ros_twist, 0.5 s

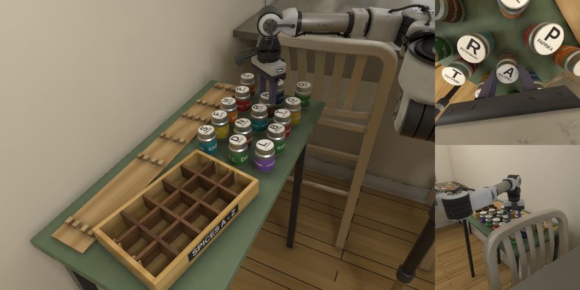R 639 -225 79, 0 -1 -100, 84 -54 0, 43. Base. Camera 297 578 585, 44 -65 -62, -86 -51 -7

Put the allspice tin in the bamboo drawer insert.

twist: {linear: {x: 0.002, y: 0.012, z: 0.135}, angular: {x: 0.00, y: 0.00, z: 0.00}}
gripper: {position: 0.034}
cmd_vel: {linear: {x: 0.000, y: 0.000}, angular: {z: 0.000}}
